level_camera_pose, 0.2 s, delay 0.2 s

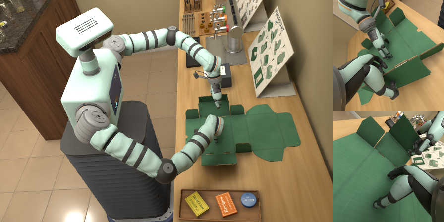R 44 1102 895, 0 100 1, 29 -1 96, 73, tips 13 -4 105, 18 82 106, 3 82 104. L 52 1026 1028, -6 96 29, -20 -29 93, 27, tips 13 -12 90, 13 -67 92, 5 -37 63. Base. Camera 1116, -13 71 70, 98 18 0
R511776474500600501529499596073t500500500i500500500m500500500 L513757507494596529480471593027t500500500i500500500m500500500 B500500500

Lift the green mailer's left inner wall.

R511778474500600500529500596072t500502500m501500501 L513749516500600502476498597028t499500500m501500499
